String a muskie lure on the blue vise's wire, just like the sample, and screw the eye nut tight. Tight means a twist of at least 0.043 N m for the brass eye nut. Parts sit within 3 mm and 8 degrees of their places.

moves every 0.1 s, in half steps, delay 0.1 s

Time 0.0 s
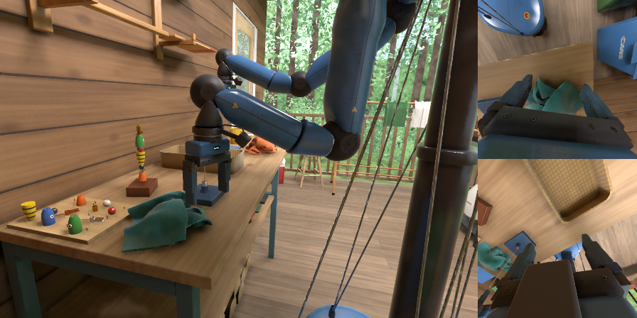C514 R485523529500600500563500578094e558489508 L483558393500600500437500422094e558525403

hold
R501500501 L494498500499504501500
R503500503499500501500 L484496502499510504500
R504502504494500503500 L466494504496522510500
R506504508493502504500 L448490508492534514500
R507506513490502507500 L435486513488544519500
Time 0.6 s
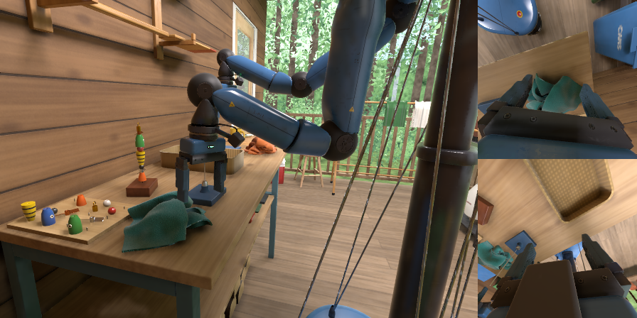C514 R485523530498600498563503578094e559489509 L477557394494600498428494430094e557525403

R512508514487502510500 L428486517485550519500
R516506518486502512500 L427486518485550519500
R517506519482502513500 L430484521485550519500
R519502521480504515500 L435484524481550517500
R522502521482504516500 L437484525479550516500
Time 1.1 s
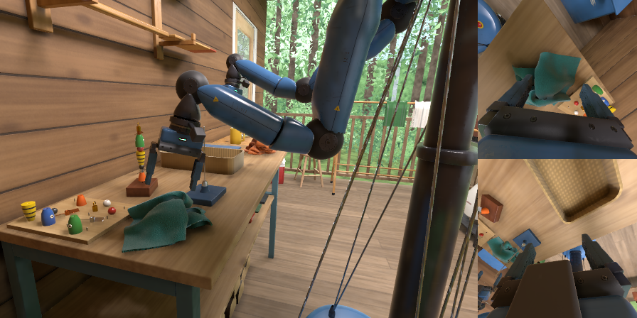C514 R490525535486597482563522574094e566495515 L456553399473596490407471477094e547524404

R523498519482504519500 L440486528479550516500
R524496518482504519500 L443486531479550516500
R526494519482502519500 L447488532476550513500
R527490518482502519500 L450490532475548512500
R529488516482504519500 L453492535475548512500
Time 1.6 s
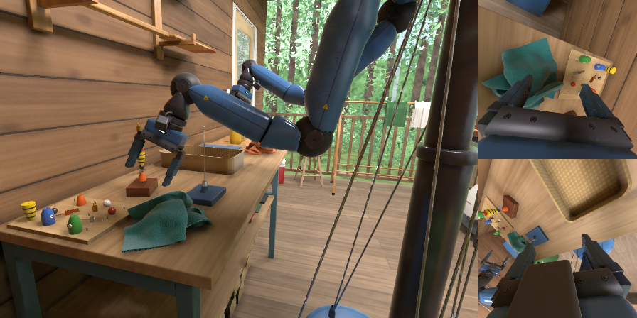C514 R496524540470590469560543567094e575501519 L442550407457589487411461525094e543523405

R529486514485504519500 L455496538475548512500
R530482512486502520500 L461498538472548512500
R533478512485502522500 L464498540471548510500
R533478512485502522500 L467500540469546509500
R534478511486502520500 L471504542469546509500
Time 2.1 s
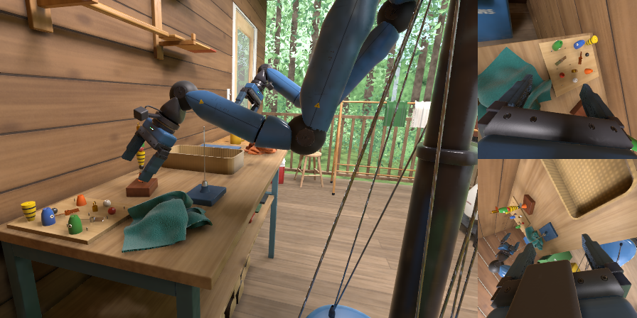C514 R504519544453577458551563558094e586507522 L430549418442581488438466571094e540523408

R531478508488502519500 L475510540468546508500
R528478505490502516500 L478512540468544508500
R521482504493502513500 L482512541469542506500
R517486502493502510500 L488514538470540505500
R513488501496500507500 L491514530476532505500
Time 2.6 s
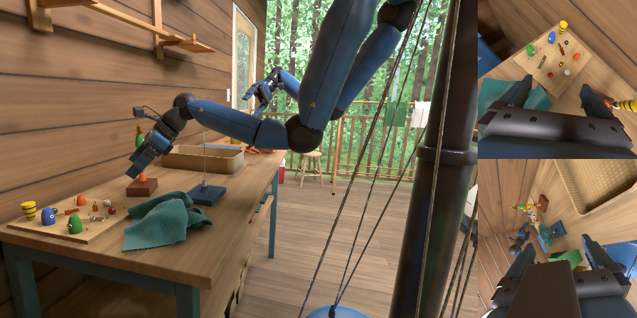C514 R512514546441565452542575551094e595512522 L424552429433573490475490596094e539522410

R510494501497500506500 L495510520485520505500
R506496500 L499506510492510503500
L500502503497504500500
hold
hold
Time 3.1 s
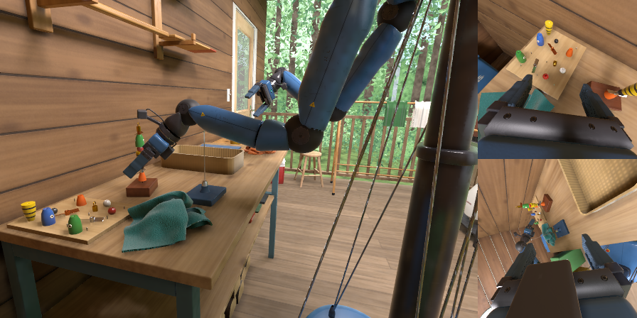C514 R513513546438562451539578549094e597513521 L423554433430571492489500599094e539522411

hold
B500504498
B501514492
B502527484
B503538477
B504546473
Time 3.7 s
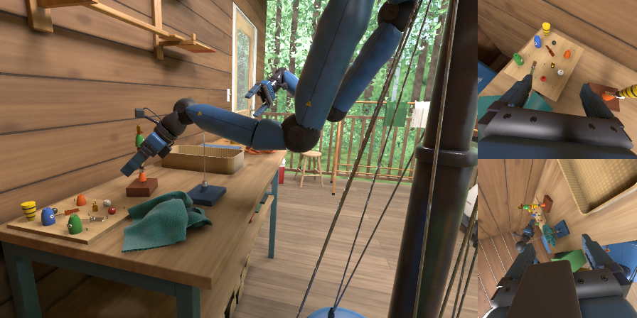C514 R513513545437561452540578548094e595513517 L420553434429570494492501600094e535522408

B504551470
L497502497 B504552469
B504548471
B504540476
B502530481
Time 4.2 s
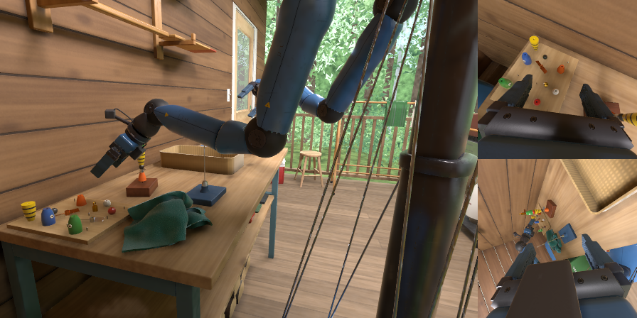C514 R505512534433562460546578544094e585513499 L401555435430571502502500600094e513522397

B501518489
hold
hold
hold
hold
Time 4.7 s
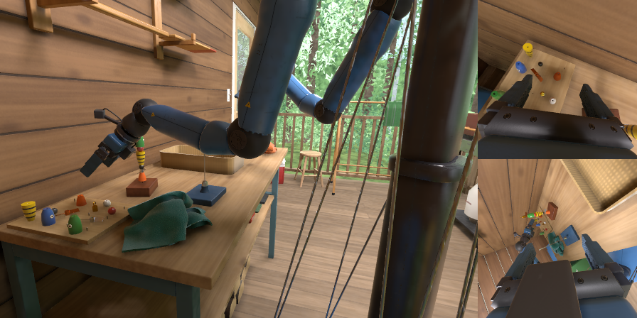C514 R503513532431562463547578542094e582513494 L395554436430571504506500600094e506522395

hold
hold
L487508499500500500460
L479514502500500500460
L462526505500500500460
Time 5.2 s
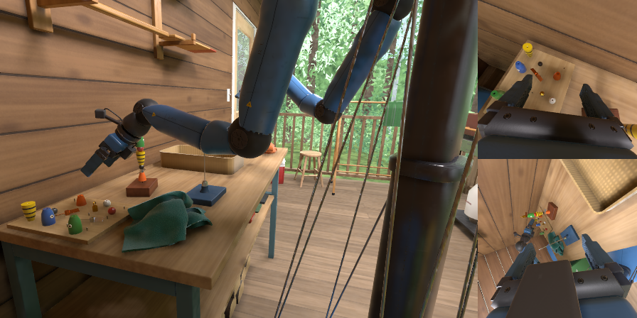C514 R503512532431562462547578542094e582513494 L394555436430571504506500600094e504522395

L446540507
L437546508500500500460
L438544507500502500468
L453532502
L473520502
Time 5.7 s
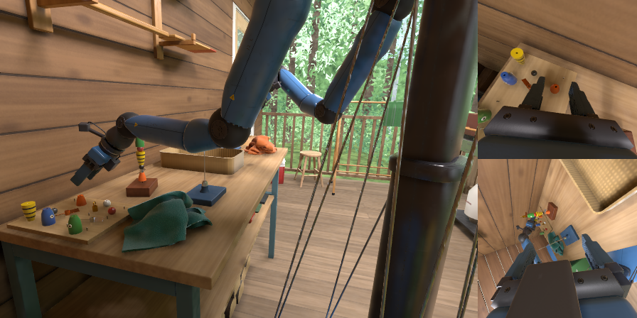C514 R504513532431562462547578542094e582513494 L379566438430571504507500600038e491517401

L490508502501500501500
hold
L501498499
hold
L500502500
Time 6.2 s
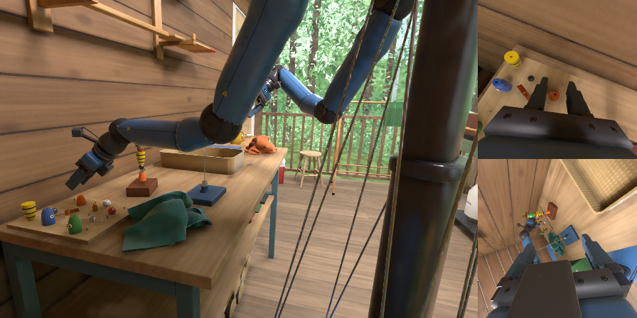C514 R504513532431562462547578542094e582513494 L377568439429571505507500600038e490516401

L501514501
L501528501
L501544501
L503554500
L503544500
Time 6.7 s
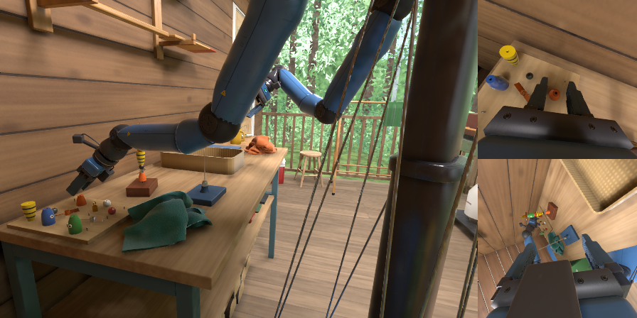C514 R504513532431562462547578542094e582513494 L377574439429571505507500600038e489515402

L501528501
L500514500
hold
hold
hold
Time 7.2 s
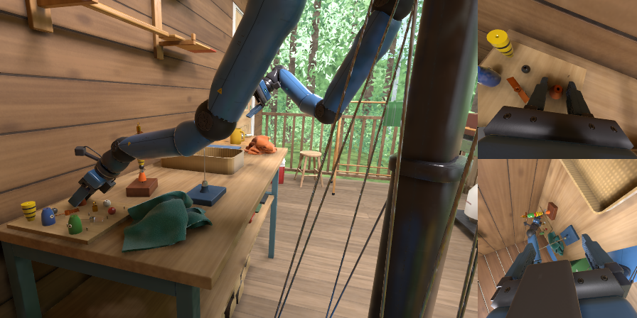C514 R504513532431562462547578542094e582513494 L377581439429571505507500600038e487514403

hold
hold
L500500500500500500479
hold
hold
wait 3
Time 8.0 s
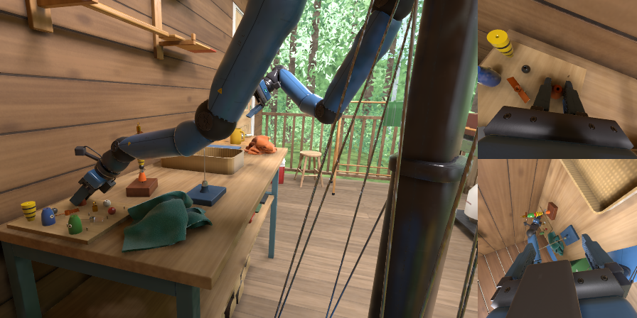C514 R504513532431562462547578542094e582513494 L377581439429571505507500600026e487514403

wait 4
L501498501
hold
hold
hold
L500486500
L500468500
L501440499
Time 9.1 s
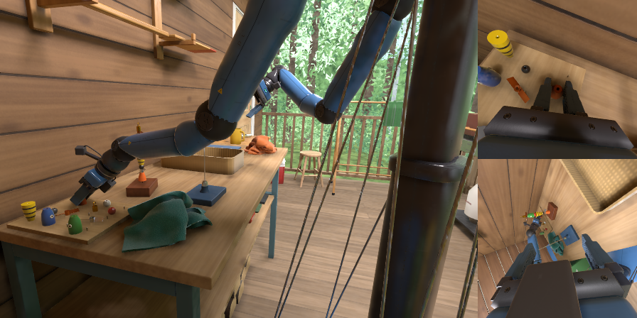C514 R504513532431562462547578542094e582513494 L377580439429571505507500600026e487514403

L506418500
L530412506500502500500
L555416512499504499500
L572424517500504500500
L582434521500506500500
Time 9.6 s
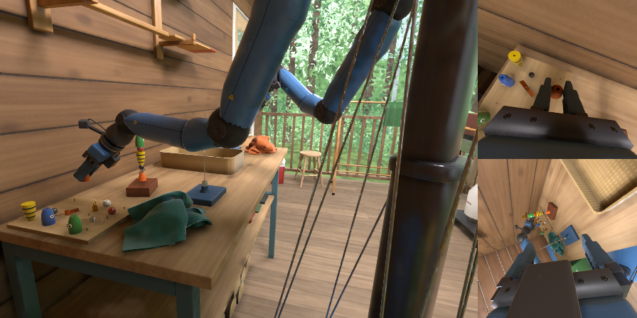C514 R504513532431562462547578542094e582513494 L383560440430571506508500600026e496519399

L590442522500506500500
L591444521500506500500
L592448522499506499500
L595452522499506499500
L597456524500506500500
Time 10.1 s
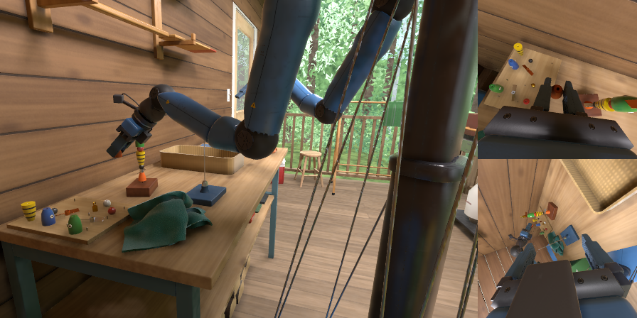C514 R504513532431562462547578542094e582513494 L408543446430571510514500599026e511523394

L597456524500506500500
L597456524500506500500
L597458524500506500500
L598458522500508500500
L598458522500508497500
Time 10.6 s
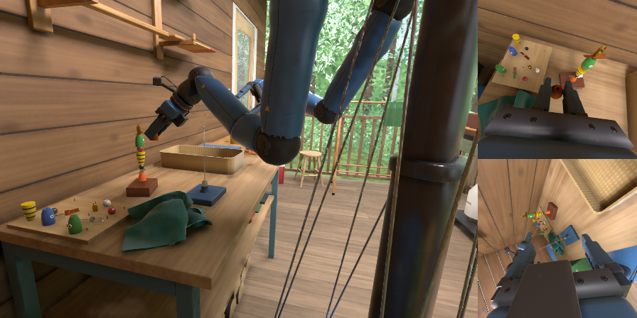C514 R504513532431562462547578542094e582513494 L434531452430570514520500598026e521525389

L597458524500506497500
L598458525500506500500
L598458525500506500500
L597460524499506499500
L594472524499508499500
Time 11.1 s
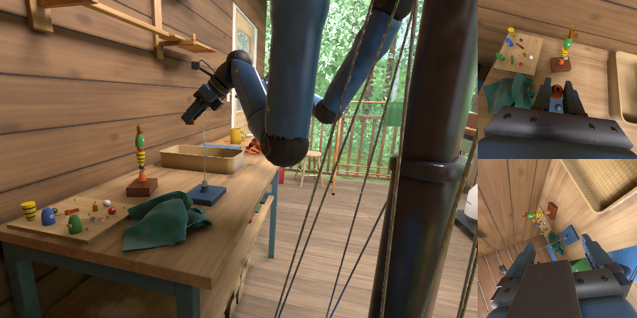C514 R504513532431562462547578542094e582513494 L462519458431570519526500597026e524525387

L585490521500508500500
L555510514501506499500
L524522507
L506518503500502500500
hold
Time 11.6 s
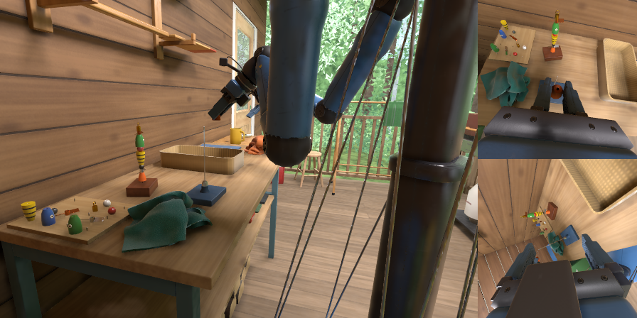C514 R504513532431562462547578542094e582513494 L480517462433571522531500595026e525525386

hold
hold
L492500503
L480502506
L469504509
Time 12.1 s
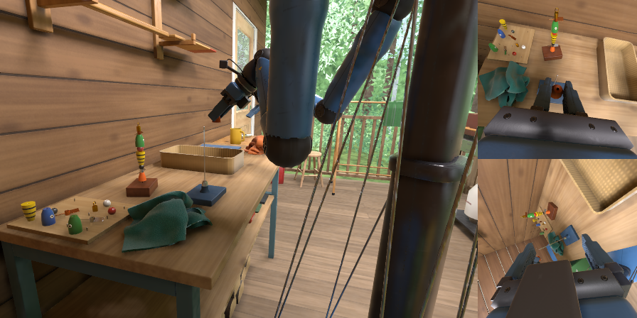C514 R504513532431562462547578542094e582513494 L479518463433571523532500595026e525525386

L463504512
L465506513
L471510510
L482510505
L494510500
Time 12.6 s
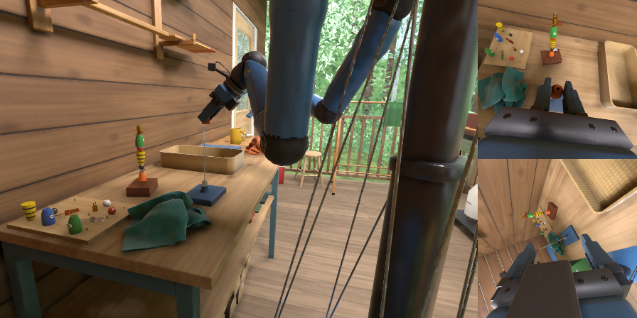C514 R504513532431562462547578542094e582513494 L470520466433571523532500595026e524525389

L500510500
L501510499
L501510499
L500508500
hold
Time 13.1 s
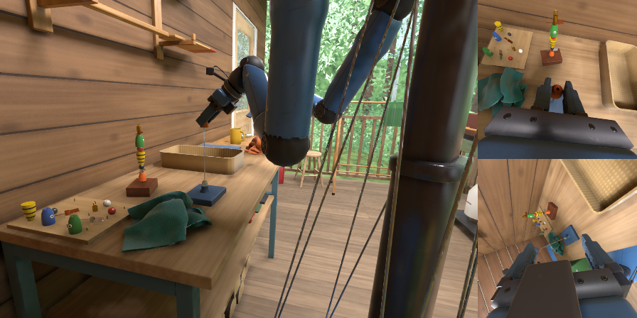C514 R504513532431562462547578542094e582513494 L469523466433571523532500595026e524525387

hold
hold
L500514500
L500532500
L500550500
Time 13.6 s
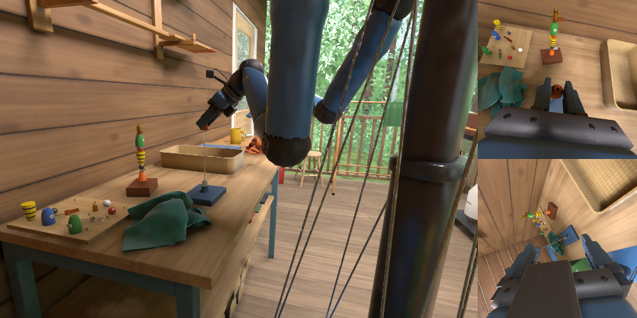C514 R504513532431562462547578542094e582513494 L469526466433571522532500595026e525525386

L501564499
L501570499
L500572500
L500572500
L501572499
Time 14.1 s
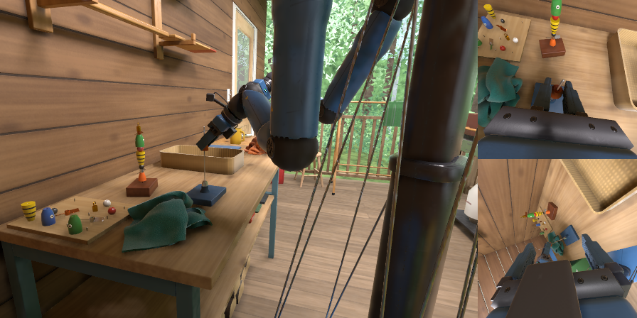C514 R504513532431562462547578542094e582513494 L469544466433571523532500595026e527525379

L501570499
L501570499
L500568500
L501560501
L500542500
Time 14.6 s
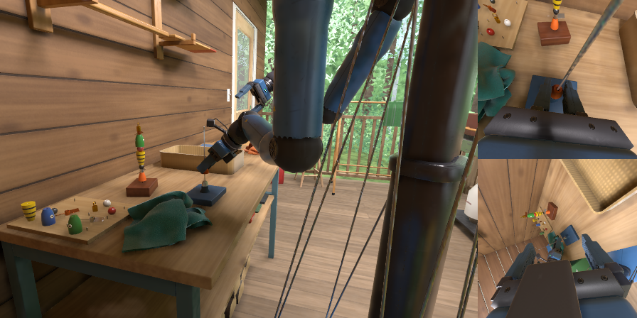C514 R504513532431562462547578542094e582513494 L469564466433571523532500595026e527524375

L501526499
L501512499
hold
hold
L500500500500500500516
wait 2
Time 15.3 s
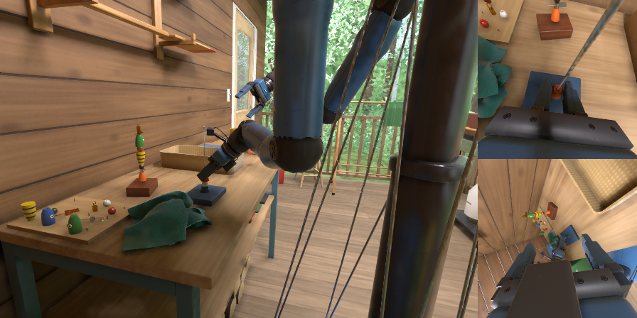C514 R504513532431562462547578542094e582513494 L469569466433571523532500595026e527524375

hold
hold
hold
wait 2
L513494496
L528486491
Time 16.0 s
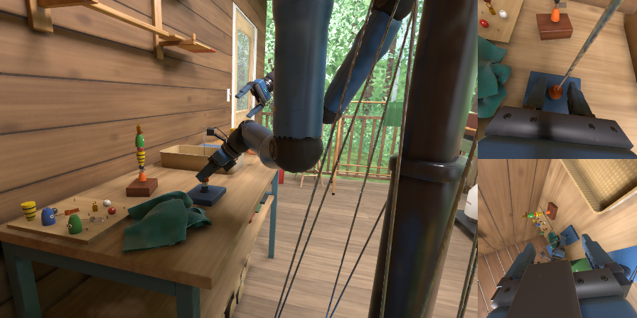C514 R504513532431562462547578542094e582513494 L470569466433571523532500595042e527524374

L549474481
L556464468499498499500
L510456455500494500500
L455454446500492500500
L421462441500490500500
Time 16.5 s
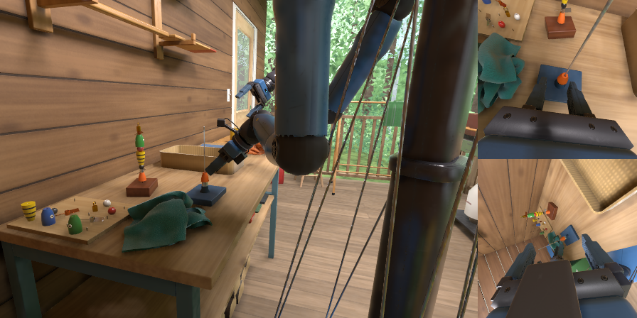C514 R504512532431562462547578542094e582513494 L476560458433571521530500596042e527523367

L410470444500488500482
L407476444499488501500
L407480444499488501500
L405486442499488501500
L404492441500488500500
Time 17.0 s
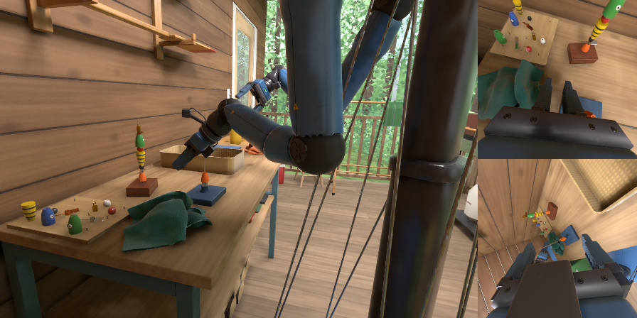C514 R504513532431562462547578542094e582513494 L451553442431571514520500598024e535523367

L404500441500488500500
L404506444500488503500
L404514444500488503500
L405522442499488501500
L410530444499488501500
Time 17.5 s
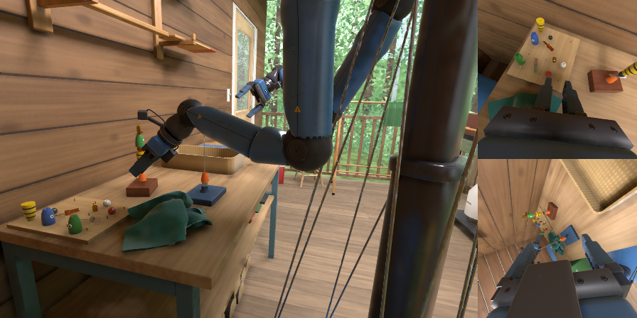C514 R504513532431562462547578542094e582513494 L425555426430571506509500600024e533524378

L413538447500488500500
L418544449500490500500
L428542456499490501500
L450532468
L468522481500496500500
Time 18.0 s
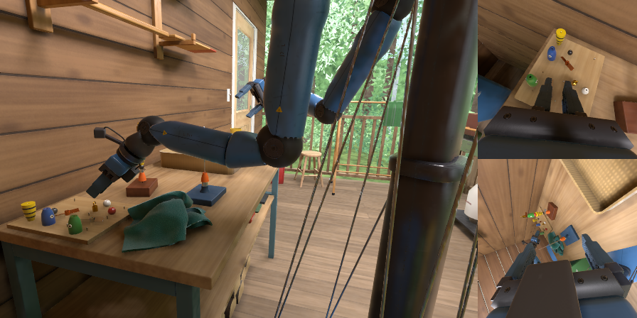C514 R504513532431562462547578542094e582513494 L403565413430571499499500600024e521525385

L486510492
hold
hold
hold
L500514500
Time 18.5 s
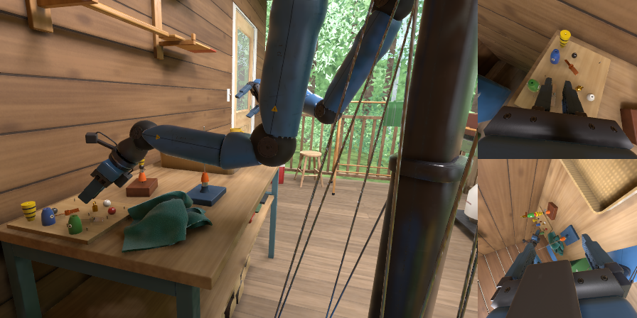C514 R504513532431562462547578542094e582513494 L401567412430571498498500600024e518525386

L500530500
L500548500
L500558500
L500548500
L501532499
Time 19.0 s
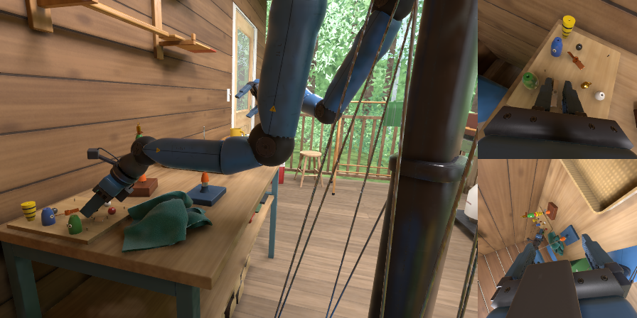C514 R504513532431562462547578542094e582513494 L401579412430571498498500600024e517524387

L501516499
hold
hold
L501498501500500500483
hold
hold
